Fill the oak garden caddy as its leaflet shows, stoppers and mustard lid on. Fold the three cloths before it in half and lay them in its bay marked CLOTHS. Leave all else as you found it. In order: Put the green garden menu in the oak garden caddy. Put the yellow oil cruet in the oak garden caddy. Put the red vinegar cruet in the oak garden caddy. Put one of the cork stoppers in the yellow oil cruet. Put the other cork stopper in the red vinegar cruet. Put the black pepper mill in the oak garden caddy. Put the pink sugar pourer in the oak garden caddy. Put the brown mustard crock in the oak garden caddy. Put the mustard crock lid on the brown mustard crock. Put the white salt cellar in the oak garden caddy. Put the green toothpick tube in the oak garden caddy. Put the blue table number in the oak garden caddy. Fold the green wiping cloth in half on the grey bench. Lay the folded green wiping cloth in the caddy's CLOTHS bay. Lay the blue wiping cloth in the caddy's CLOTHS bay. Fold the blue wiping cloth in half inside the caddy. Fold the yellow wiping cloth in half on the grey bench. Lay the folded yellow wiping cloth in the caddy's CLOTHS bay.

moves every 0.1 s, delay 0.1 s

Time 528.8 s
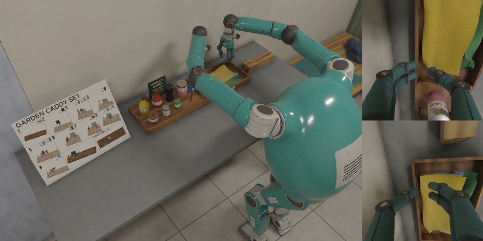C548 R560786630495600506557508419022t500480645i512519646m488519647e635735606 L521787602495600506558508419022t500520645i512481646m488481647e518733523

R500490500503500502500 L500489499503500502500
R500491499502500502500 L500491500503500502500
R500494499502500501500 L500493500502500502500
R500495500 L501496500501500501500
R500498500501500501500 L500498499
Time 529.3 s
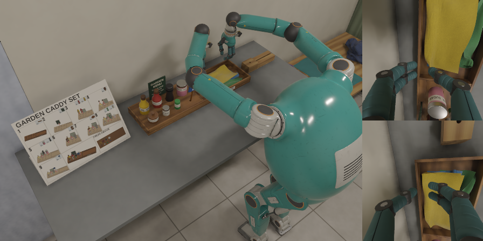C548 R560782630492599511557514419022t500480645i512519646m488519647e637733607 L521782602492599511557514419022t500520645i512481646m488481647e516731521

hold
R501500500500500500500 L500500500
hold
R500500500
hold
R500500500t500495500i500505500m500505500 Lt500505500i500495500m500495500
R502498498t500486500i500513500m500514500 L502498498t500514500i500487500m500486500
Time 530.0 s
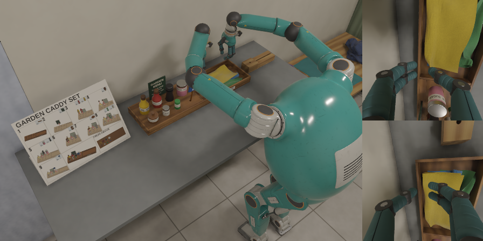C548 R560781630491599512557515419022t500480645i512519646m488519647e638733608 L521782602492599511557514419022t500520645i512481646m488481647e516731521

R504495496t500479500i500521500m500521500 L504496495t500521500i500479500m500478500
R507491492t500474500i500526500m500526500 L506491491t500526500i500474500m500474500
R510488488t500477500i500523500m500523500 L509488487t500522500i500477500m500477500
R513485484499500500500 L512485483
R516483482 L513484480t500507500
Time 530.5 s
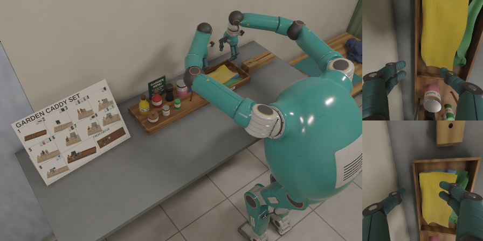C548 R563778626491599512557515419075t500453646i512545647m488545647e641732609 L523778598492599511557514419075t500547646i512455647m488454647e514729518

R517484481 L515484479m500497499
R518486480 L516486478
R519488479499500499500 L516488477
R519490479498500498500 L516491477499500499500
R520492479498500498500 L516493476498500498500
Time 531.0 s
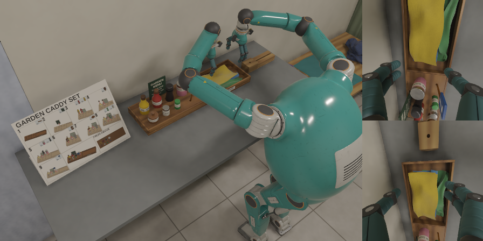C548 R574769615492599511557514419090t500446646i512552647m488553647e652728612 L532770585492599512557514419089t500554646i512448647m488447646e508725510

R521494479498500498500 L516495476497500498500
R521497478497500498500 L517496475
R521498478 L517497475498500499500
R521497478498500499500 L516498475498500498500
R521497479498500498500 L516498476497500498500
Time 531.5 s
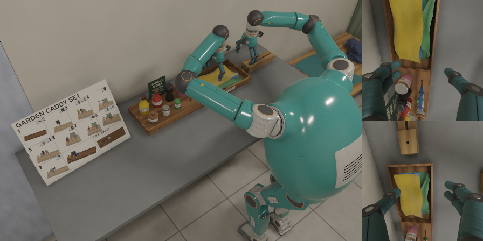C548 R585767603494600508557510419090t500446646i512552647m488553647e660727613 L541768572494599508558510419089t500554646i512448647m488447646e505723505

R521497479497500498500 L517498476
R520497478 L517497475498500499500
R521497478498500499500 L517497475498500498500
R521498478498500498500 L516498475498500498500
R521498479498500498500 L516498475497500499500
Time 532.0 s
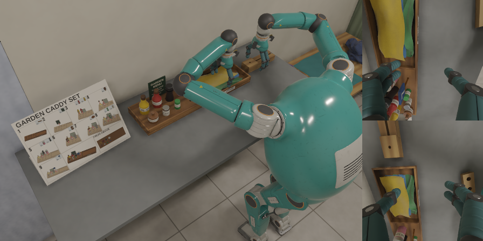C548 R596765591497600505558506418090t500446646i512552647m488553647e667725614 L551766559497600505558506419089t500554646i512448647m488447646e503722501

R521498478498500498500 L517498475497500499500e498495495
R521497478498500498500 L517497476498500498500e499494495
R520497479498500499500 L516497476498500498500e499494495
R518497482498500499500 L514498479
R515498485498500499500 L512499482498500499500
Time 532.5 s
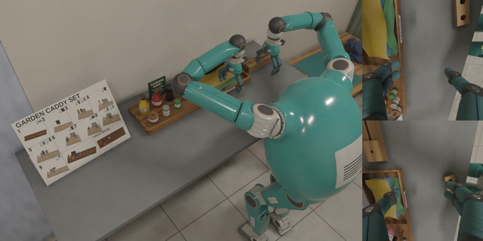C548 R608764580499600502558502418090t500446646i512552647m488553647e672724613 L559765545499600502558502419089t500554646i512448647m488447646e503720498

R510498489498500499500 L508499488
R506500494 L505499493
R502500497
hold
hold
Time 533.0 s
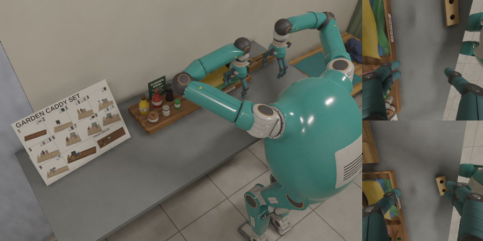C548 R612763575500600500558500418090t500446646i512552647m488553647e673723613 L563764541500600500558501419089t500554646i512448647m488447646e503719498

hold
B496500500
B486500500
B472500500
B458500500
